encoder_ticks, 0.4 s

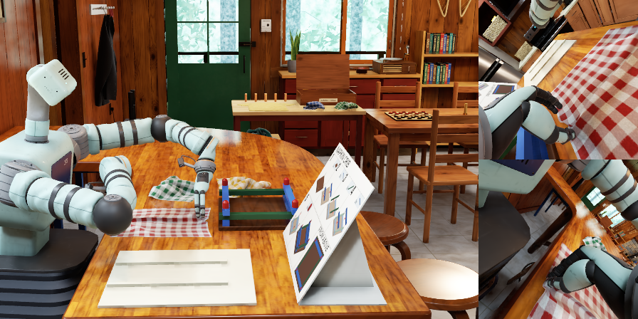R joints 80 47 -64 139 97 -71 38, 292 8 1013, 0 0 -100, -3 100 0, 0, tips 12 32 105, 18 40 105, 3 40 105. L joints 94 48 -75 89 133 -66 -16, 530 18 1035, 0 0 -100, -4 100 0, 41, tips 13 -13 105, 18 -67 105, 3 -66 105. Torso joints 258. Base. Camera 695 -1695 1626, -3 97 -24, 100 3 0
2961,2588,1325,3632,3154,1238,2475,0,12,32,105,18,40,105,3,40,105,3115,2591,1194,3058,3556,1297,1871,41,13,-13,105,18,-67,105,3,-66,105,258,0,0,2048

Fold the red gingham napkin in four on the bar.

2958,2588,1324,3632,3150,1239,2474,0,16,63,89,15,22,95,5,33,100,3106,2614,1191,3117,3530,1322,1894,42,13,-12,105,18,-66,105,4,-66,105,258,0,0,2048
